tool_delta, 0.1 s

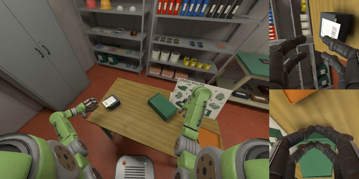R 381 653 318, 0 100 0, -81 0 -59, 0, tips 18 -5 146, 18 8 146, -18 6 146, -18 -7 146. L -326 651 410, 67 34 66, -24 94 -23, 29, tips 19 22 146, 18 -22 146, -18 -22 146, -18 22 147. Base. Camera 823, 0 76 65, 100 0 0

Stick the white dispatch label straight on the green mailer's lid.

R500500500t500502499i500497498m500496499r500503498 L500514508500501500501t500500500i500500500m500500500r500500500
